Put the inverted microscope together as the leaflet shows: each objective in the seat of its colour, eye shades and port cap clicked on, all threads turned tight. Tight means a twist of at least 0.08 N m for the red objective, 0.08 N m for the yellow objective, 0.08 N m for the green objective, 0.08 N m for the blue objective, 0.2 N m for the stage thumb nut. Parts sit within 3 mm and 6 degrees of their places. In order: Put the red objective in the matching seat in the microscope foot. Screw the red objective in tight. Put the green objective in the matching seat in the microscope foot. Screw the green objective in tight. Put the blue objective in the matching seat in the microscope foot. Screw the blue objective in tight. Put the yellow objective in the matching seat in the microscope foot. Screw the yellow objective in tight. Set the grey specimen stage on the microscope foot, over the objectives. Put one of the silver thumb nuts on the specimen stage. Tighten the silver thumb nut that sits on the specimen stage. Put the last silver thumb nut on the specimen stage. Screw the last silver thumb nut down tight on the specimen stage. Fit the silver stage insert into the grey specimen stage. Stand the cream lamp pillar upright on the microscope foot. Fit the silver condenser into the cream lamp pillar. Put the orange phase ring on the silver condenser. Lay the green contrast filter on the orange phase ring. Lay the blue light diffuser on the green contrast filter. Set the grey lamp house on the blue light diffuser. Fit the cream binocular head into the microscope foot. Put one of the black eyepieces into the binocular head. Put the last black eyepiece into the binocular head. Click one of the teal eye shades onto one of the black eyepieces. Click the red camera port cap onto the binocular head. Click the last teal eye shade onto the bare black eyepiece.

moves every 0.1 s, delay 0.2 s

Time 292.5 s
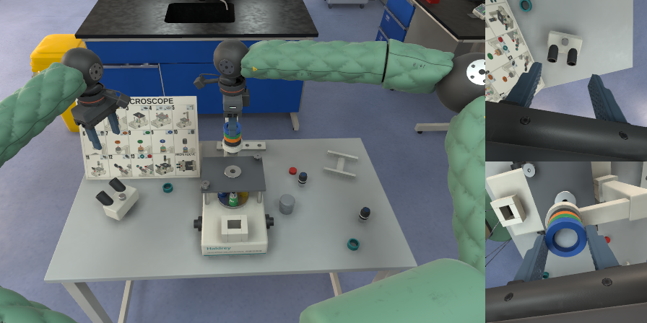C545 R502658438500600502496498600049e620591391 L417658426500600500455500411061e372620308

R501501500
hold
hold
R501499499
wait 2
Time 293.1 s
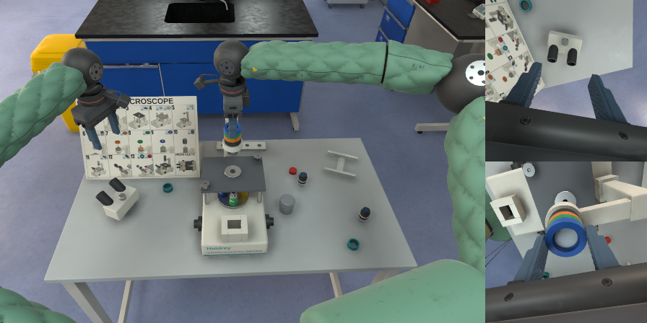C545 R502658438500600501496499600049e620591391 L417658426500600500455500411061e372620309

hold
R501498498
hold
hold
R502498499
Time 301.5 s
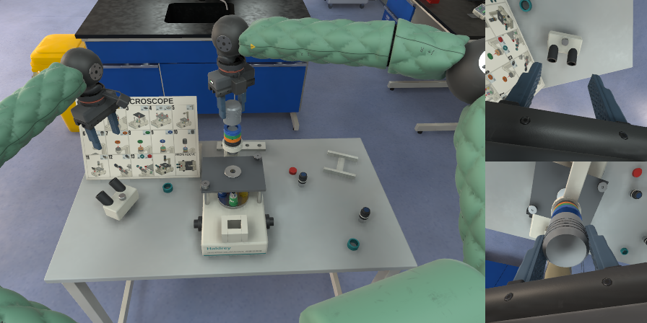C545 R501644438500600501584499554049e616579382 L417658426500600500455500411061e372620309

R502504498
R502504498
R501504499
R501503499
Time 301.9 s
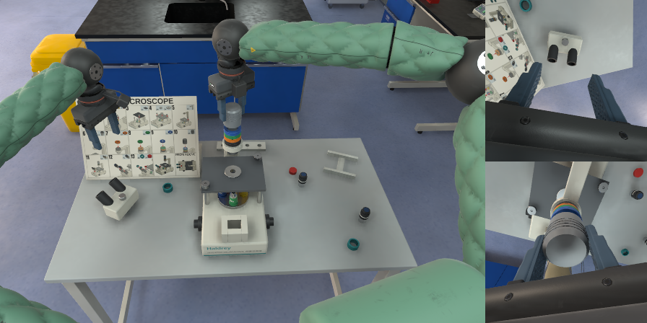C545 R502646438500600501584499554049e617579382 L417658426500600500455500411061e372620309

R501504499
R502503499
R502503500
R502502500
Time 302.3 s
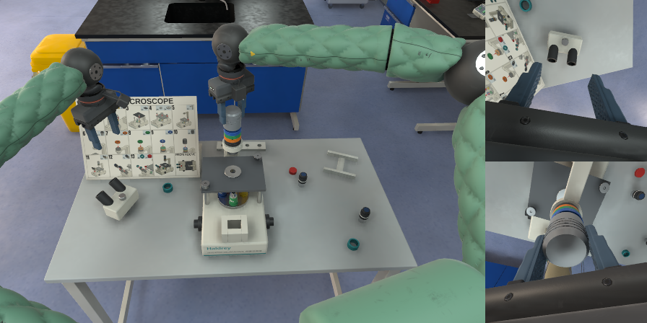C545 R502648438500600501584499554049e617580383 L417658426500600500455500411061e372620309

R501501500
R501500500
R501500500
hold
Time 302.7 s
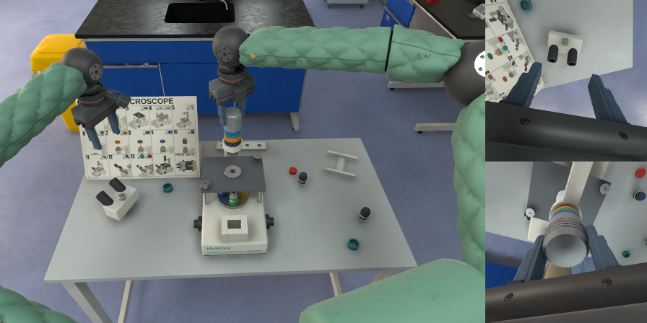C545 R502649438500600501584499554049e617581384 L417658426500600500455500411061e372620309

hold
R501498499
hold
hold
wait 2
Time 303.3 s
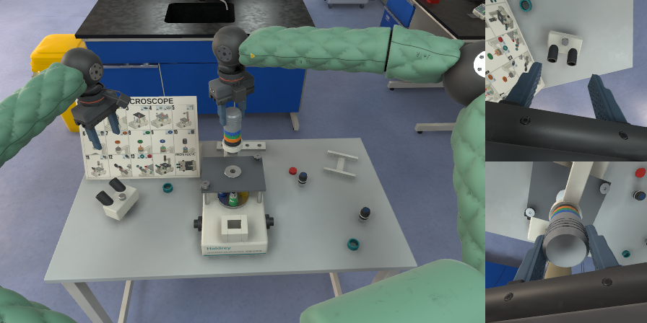C545 R502649438500600501584499554049e617581384 L417658426500600500455500411061e372620309

hold
R502498499500500500500
hold
R501498499500500500512 L501500499500499500500
L499509500500494500500
R501496498 L496520501500486500503
R501489499501500501500 L493530501500476500500
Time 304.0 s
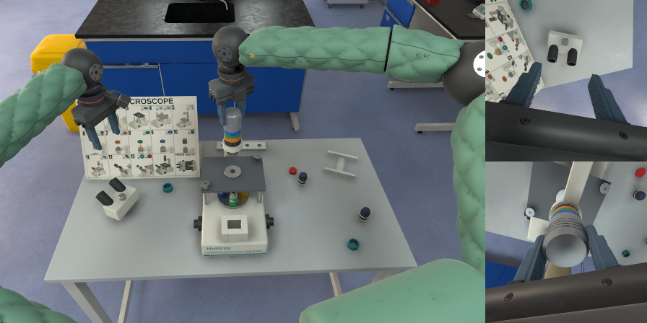C545 R502649438500600501584499554061e616581384 L416660426500600500458500409061e372620309

R502480499 L492535501501468500508
R504472499 L493536501501463500500
R508469497 L494536501500459500504e498510507
R523476497 L494534502500458500500e499509508
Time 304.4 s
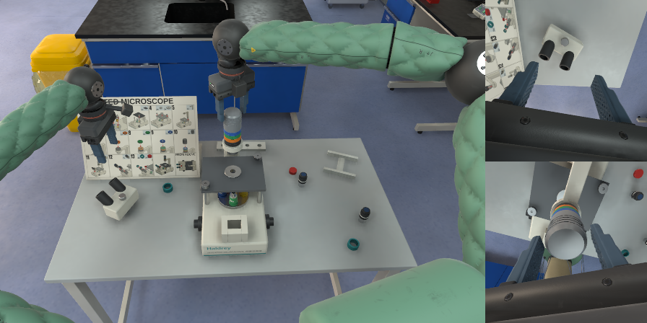C545 R502641438500600502584499554061e617579382 L413676428500600500508500400073e370624308

R539485497500501500500 L495535501500458500503e500507508
R555494497 L496535501500457501500e500506508
R563498496 L497537501500458501500
R564503495499500500500e547504496 L497537501500463500500
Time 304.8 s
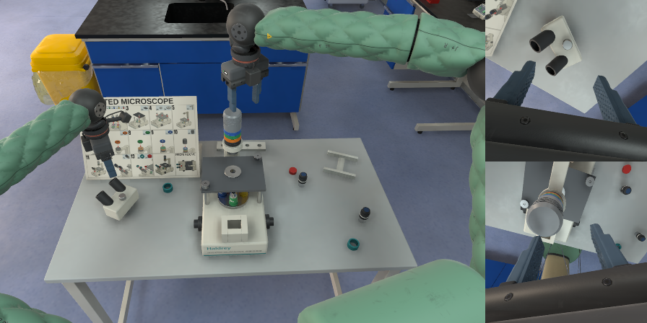C545 R516636437500600502585499553061e631576378 L410690429500600500558500419076e370628308

R563507495e547507494 L497536500500468500500
R562510496e546510494 L497529499501477500500
R562513496e547513494 L499522498501485500500
R562517496e547516494 L501510499
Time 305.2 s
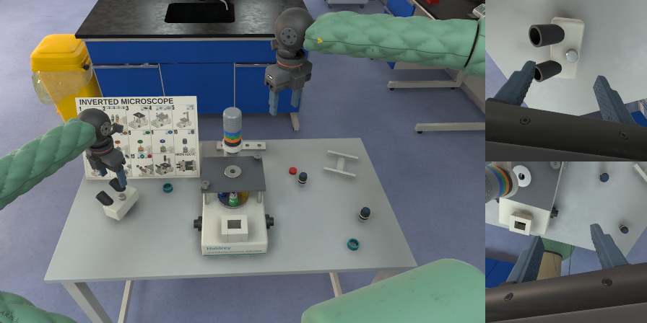C545 R542639435499600501585500553061e654577373 L409705429500600500588500453076e369631310

R559522496e543518495 L502501499500498500500
R549528496499500500500e534519499
R538531497e525519502 L500498499
R521527498e511515506
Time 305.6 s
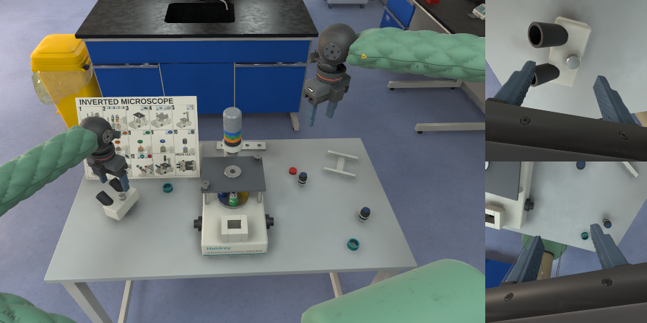C545 R566649433499600501585500553061e675584367 L409708429500600500591500459076e369631310

R509520499
R502510499
hold
R502498498
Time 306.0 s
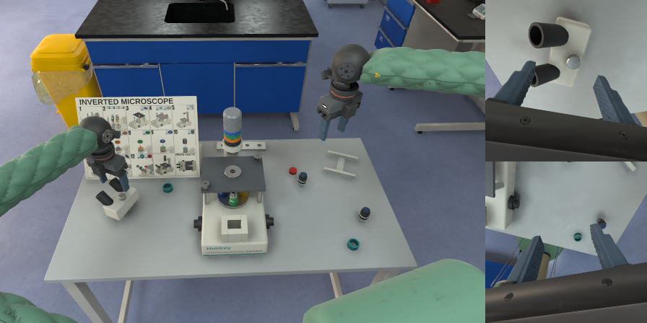C545 R571658433500600500585500553061e680588368 L408709429500600500591500459076e369632310

hold
hold
hold
hold
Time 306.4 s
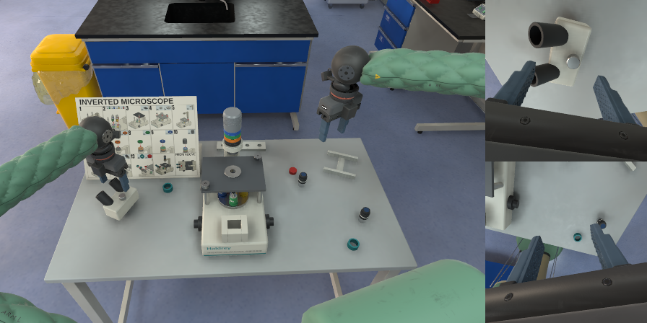C545 R572658433500600500585500553061e680588367 L409708429500600500591500459076e369631310

hold
R501498499
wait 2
L501500499
L501508499
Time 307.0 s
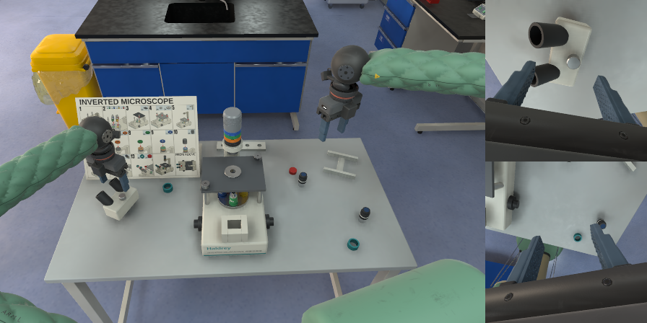C545 R571658433500600500585500553061e680587367 L409708429500600500591500459076e369631310

L501516498
L501523498
L501526499
L501527499
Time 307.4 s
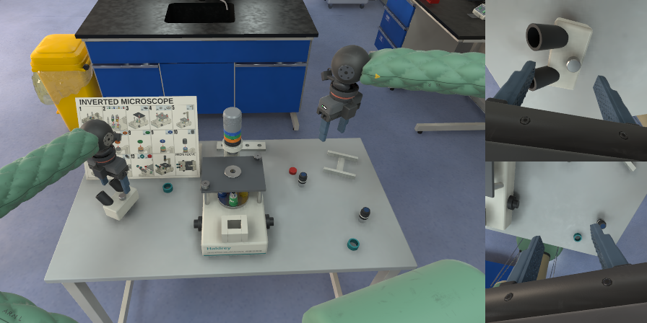C545 R571658433500600500585500553061e680587367 L409714429500600500591500459076e369633311

L501526499
L501522499
L501518499
L501510499
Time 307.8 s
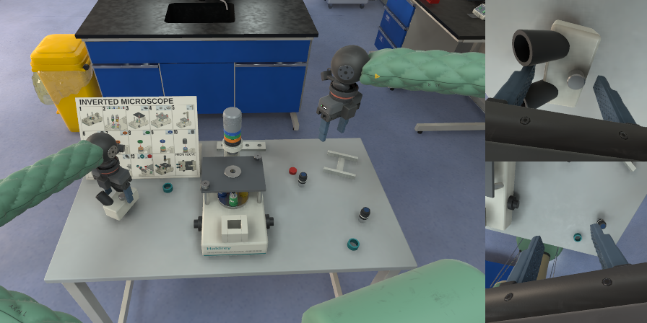C545 R571658433500600500585500553061e680587367 L409727429500600500591500459076e369635314

hold
hold
L501497498500500500468
hold
